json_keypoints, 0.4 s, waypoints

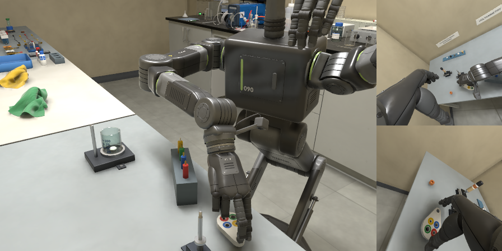R 534 177 43, 0 0 -100, 63 78 0, 96, tips 15 -13 123, 24 105 125, 6 107 125, -10 40 66, -21 39 60. L 417 238 408, 0 0 -100, -100 0 0, 96, tips 15 12 123, 21 -106 124, 4 -106 125, -13 -107 122, -28 -104 102. Base. Camera 1008 434 504, -71 -57 -42, -62 78 -1
{"right": {"points": [533.9, 177.3, 163.0, 497.4, 132.1, 43.1, 570.3, 222.3, 43.0], "thumb": [15.2, -12.6, 122.6], "index": [23.7, 104.5, 124.7], "middle": [6.4, 106.6, 125.2], "ring": [-10.3, 40.2, 65.9], "little": [-21.2, 39.2, 59.6]}, "left": {"points": [416.9, 238.3, 527.9, 358.6, 238.1, 408.0, 474.6, 238.1, 407.8], "thumb": [15.1, 12.0, 123.1], "index": [21.1, -105.6, 124.2], "middle": [4.0, -106.2, 125.3], "ring": [-12.5, -106.9, 121.5], "little": [-28.1, -104.4, 102.2]}, "base": [0.0, 0.0, 0.000]}

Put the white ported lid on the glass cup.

{"right": {"points": [533.4, 177.0, 141.2, 497.2, 131.8, 21.1, 570.1, 222.0, 21.2], "thumb": [15.2, -12.5, 122.6], "index": [23.8, 106.2, 124.0], "middle": [6.3, 105.9, 124.9], "ring": [-10.4, 40.2, 65.9], "little": [-21.7, 38.8, 59.3]}, "left": {"points": [417.3, 238.3, 527.8, 358.9, 238.1, 408.0, 474.9, 238.2, 407.6]}, "base": [0.0, 0.1, 0.000]}
